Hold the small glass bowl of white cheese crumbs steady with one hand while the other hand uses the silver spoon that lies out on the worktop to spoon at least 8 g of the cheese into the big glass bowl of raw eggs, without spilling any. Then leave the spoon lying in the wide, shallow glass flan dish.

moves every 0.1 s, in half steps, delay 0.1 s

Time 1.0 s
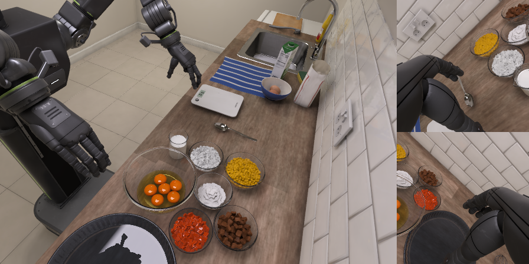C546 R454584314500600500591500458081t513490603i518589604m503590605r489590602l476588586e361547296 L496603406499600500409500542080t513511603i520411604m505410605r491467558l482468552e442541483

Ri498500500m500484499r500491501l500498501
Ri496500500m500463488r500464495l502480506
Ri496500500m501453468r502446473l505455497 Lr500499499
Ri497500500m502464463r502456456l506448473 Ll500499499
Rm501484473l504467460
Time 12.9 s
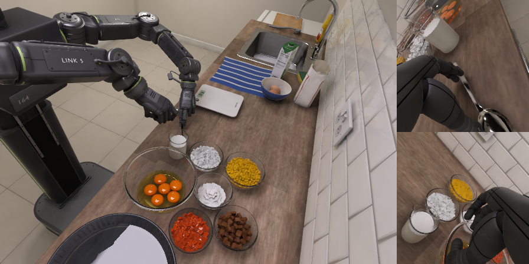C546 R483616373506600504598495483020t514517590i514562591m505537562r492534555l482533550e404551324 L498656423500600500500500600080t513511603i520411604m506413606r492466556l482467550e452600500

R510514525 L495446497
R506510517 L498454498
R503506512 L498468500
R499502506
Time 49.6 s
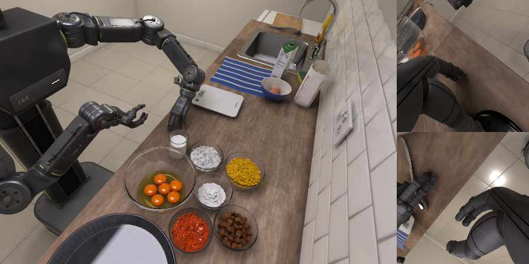C546 R461640407554498584504600500030t513518605i520560605m506561605r492534555l482533549e387649325 L492660416503600497556501583080t513511603i520411604m505410605r492466555l482467550e459601489

L484500500502542500500
L484500500502542500500
L484500500500542500500e516494470
L484498500500542500500e516484470
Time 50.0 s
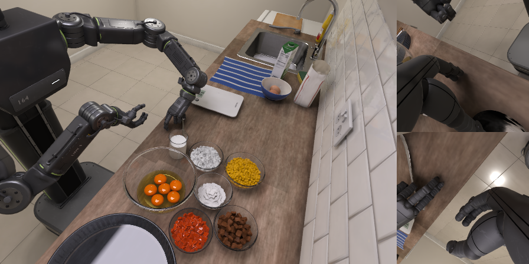C546 R461640407554498584504600500030t513518605i520560605m506561605r492534555l482533549e387649325 L490661416503600497573500568080t513511603i520411604m505410605r492466555l482467550e461601486

L482498502500542500500e514480472
L482498504500542500500e516478470
L481498506500542500500e514476472
L481498508502542500500e512466473
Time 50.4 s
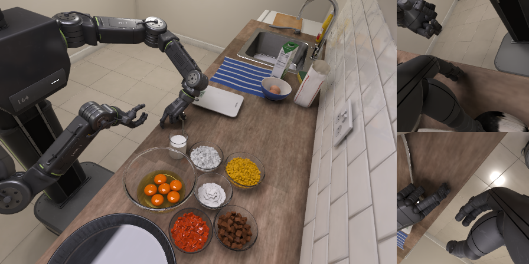C546 R461640407554498584504600500030t513518605i520560605m506561605r492534555l482533549e387649325 L488661417502600496587500549080t513511603i520411604m505410605r492466555l482467550e463598482

L482498510502542498500e512458473
Re500496500 L482500512502542498500e513452468
Re502500498 L484500512502542498500e511452467
L487500513501542496500e509452467
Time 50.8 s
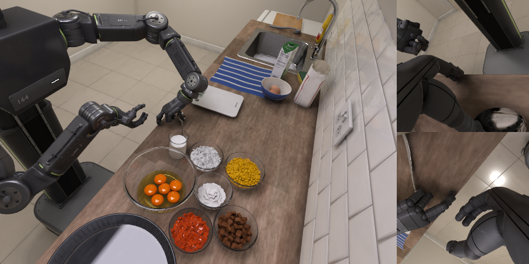C546 R461640407554498584504600500030t513518605i520560605m506561605r492534555l482533549e386649325 L485661418502600496596499528080t513511603i520411604m505410605r492466555l482467550e465591478

L489500513501536496500e508464472
L492500510502530498500e505472476
L493498508e504480481
L495498503502510500500e503492487
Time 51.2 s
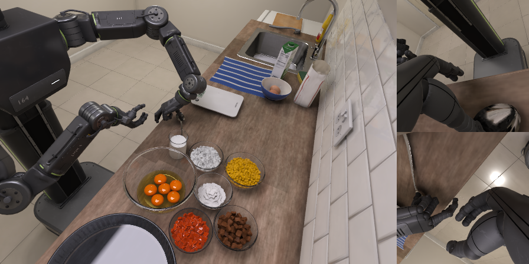C546 R461640407554498584504600500030t513518605i520560605m506561605r492534555l482533549e387649325 L484661420503600496599497510080t513511603i520411604m505410605r492466555l482467550e466585474

hold
hold
hold
L498496498500498500500
L498494498500496500500
